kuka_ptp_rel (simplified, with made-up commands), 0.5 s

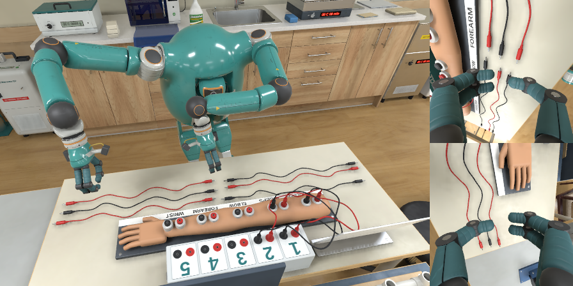R joints 77 114 -66 105 108 -61 27, 455 -497 163, 27 6 -96, 93 -28 25, 21, tips 0 -20 129, 12 18 131, -12 19 131. L joints 105 11 -71 85 65 -101 90, 455 -122 97, 30 11 -95, -95 7 -29, 21, tips 0 20 129, 12 -18 130, -12 -19 130. Torso joints 425. Base. Camera 1050 -325 780, -70 25 -67, 35 94 -1

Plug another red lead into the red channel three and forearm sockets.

R: PTP_REL {A1 -9.48, A2 5.45, A3 -7.67, A4 2.97, A5 -11.97, A6 10.91, A7 -3.32}
R: GRIP(21.8)
L: PTP_REL {A1 0.15, A2 -6.52, A3 -2.49, A4 -8.02, A5 1.00, A6 -0.41, A7 -5.81}
